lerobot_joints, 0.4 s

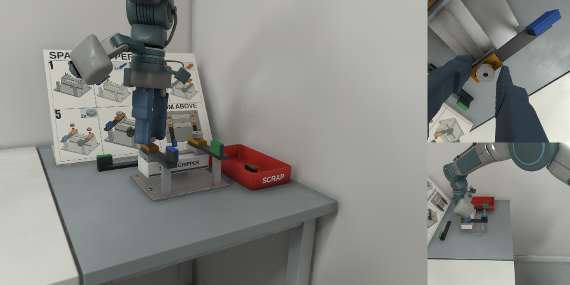R joints 29 64 59 3 64 -76, 645 -328 103, -7 9 -99, -70 70 12, 40. Torso joints 301. Base. Camera -23 -195 280, 89 -38 -26, -39 -92 3
{"j1.pos": 29.0, "j2.pos": 63.9, "j3.pos": 58.6, "j4.pos": 2.8, "j5.pos": 63.5, "j6.pos": -75.5, "grip.pos": 44, "t1.pos": 301.5, "forward.pos": 0.0, "left.pos": 0.0, "turn_left.pos": 0.0}

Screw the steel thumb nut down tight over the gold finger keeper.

{"j1.pos": 28.0, "j2.pos": 63.8, "j3.pos": 58.9, "j4.pos": -4.1, "j5.pos": 62.3, "j6.pos": -123.3, "grip.pos": 44, "t1.pos": 301.5, "forward.pos": 0.1, "left.pos": 0.0, "turn_left.pos": 0.0}
